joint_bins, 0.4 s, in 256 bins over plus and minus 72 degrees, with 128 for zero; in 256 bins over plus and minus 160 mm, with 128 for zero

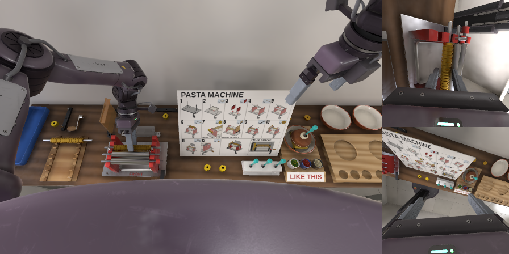R joints 156 58 -136 126 -84 32 126, 377 -279 437, 0 0 -100, 34 -94 0, 110. L joints 84 18 -137 66 -74 44 40, 372 222 112, -67 0 -74, -74 1 67, 32. Torso joints 927. Base. Head 0 63. Camera 120 -1 768, 45 0 -89, 0 -100 0

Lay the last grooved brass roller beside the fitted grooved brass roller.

128 128 128 128 128 128 128 255 138 133 130 137 121 129 127 89 128 128 128 128 128 128
